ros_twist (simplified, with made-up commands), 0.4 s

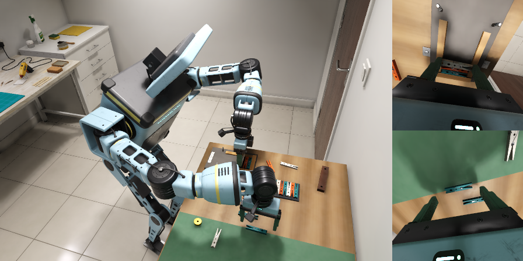R 678 -194 45, -1 0 -100, -98 -22 1, 100. L 487 68 46, 0 0 -100, -25 97 0, 72. Base. Camera 858 -768 913, -46 64 -62, 84 54 -6

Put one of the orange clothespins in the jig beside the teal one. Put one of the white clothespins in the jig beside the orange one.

right_twist: {linear: {x: 0.008, y: -0.014, z: -0.034}, angular: {x: -0.01, y: 0.01, z: -0.05}}
right_gripper: {position: 0.100}
left_twist: {linear: {x: 0.001, y: 0.000, z: -0.003}, angular: {x: 0.01, y: 0.01, z: 0.00}}
left_gripper: {position: 0.066}
cmd_vel: {linear: {x: 0.000, y: 0.000}, angular: {z: 0.000}}
